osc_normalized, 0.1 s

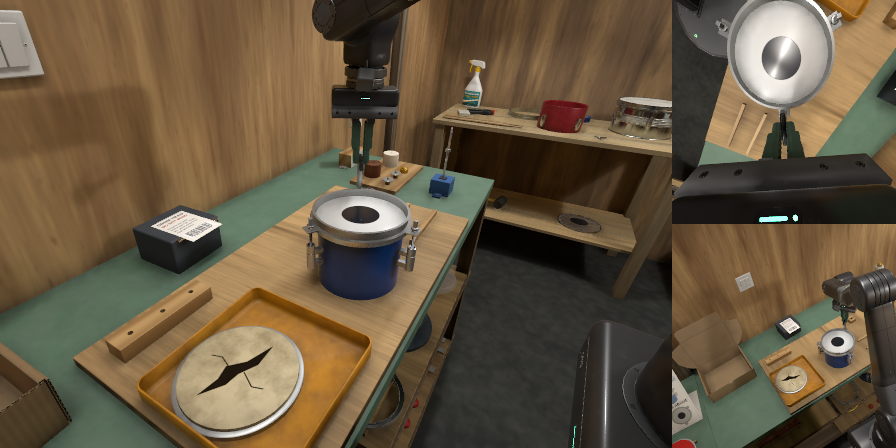R 586 -156 1016, 0 0 -100, 81 58 0, 7. Base. Camera 269 395 1230, 48 -72 -49, -82 -57 2

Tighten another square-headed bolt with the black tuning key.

[-0.001, 0.022, 0.029, 0.001, 0.001, 0.124, 0.99, 0.000, 0.000, 0.000]
